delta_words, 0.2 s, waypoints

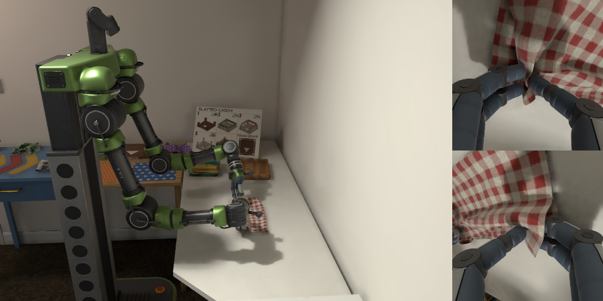R 68 880 1333, 10 84 53, -16 54 -83, 3, tips 0 -10 144, 12 10 145, -12 10 145. L 54 886 1549, 5 99 -15, 31 -16 -94, 5, tips 0 11 143, 12 -11 145, -12 -11 145. Base. Camera 914, 0 38 92, 100 0 0

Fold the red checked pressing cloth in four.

R left 1 near 2 tipaway 0 open 18t500490502i500508501m500508501 L left 1 open 19t500510502i500492501m500492501 B500500500
